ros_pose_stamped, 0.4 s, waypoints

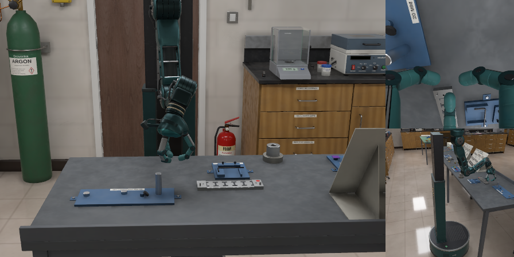R 488 38 85, 0 1 -100, -82 57 1, 32, tips 0 -25 137, 21 12 136, -21 12 136. Base. Camera 1927 93 640, -96 1 -30, 0 100 0
pose: {position: {x: 0.4884, y: 0.0379, z: 0.0845}, orientation: {x: 0.464, y: -0.886, z: -0.004, w: 0.000}}
gripper: {position: 0.0316}
thumb: {thumb_x: 0.0000, thumb_y: -0.0246, thumb_z: 0.1367}
index: {index_x: 0.0207, index_y: 0.0119, index_z: 0.1361}
middle: {middle_x: -0.0207, middle_y: 0.0119, middle_z: 0.1364}
base: {forward: 0.0000, left: 0.0000, turn_left: 0.000}

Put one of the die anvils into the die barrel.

pose: {position: {x: 0.5733, y: -0.1005, z: 0.0746}, orientation: {x: 0.284, y: -0.959, z: 0.001, w: -0.001}}
thumb: {thumb_x: 0.0000, thumb_y: -0.0245, thumb_z: 0.1366}
index: {index_x: 0.0210, index_y: 0.0120, index_z: 0.1363}
middle: {middle_x: -0.0207, middle_y: 0.0118, middle_z: 0.1365}
base: {forward: 0.0000, left: 0.0000, turn_left: 0.001}
